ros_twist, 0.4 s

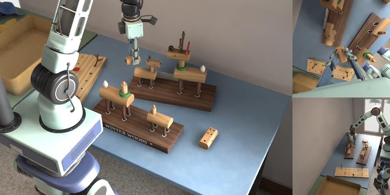R 476 8 237, 1 0 -100, -68 -73 -1, 30. Base. Camera -602 -708 1208, 63 38 -68, 51 -86 -2

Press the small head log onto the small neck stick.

twist: {linear: {x: -0.124, y: -0.152, z: 0.035}, angular: {x: -0.01, y: 0.00, z: -0.69}}
gripper: {position: 0.000}
cmd_vel: {linear: {x: 0.000, y: 0.000}, angular: {z: 0.000}}
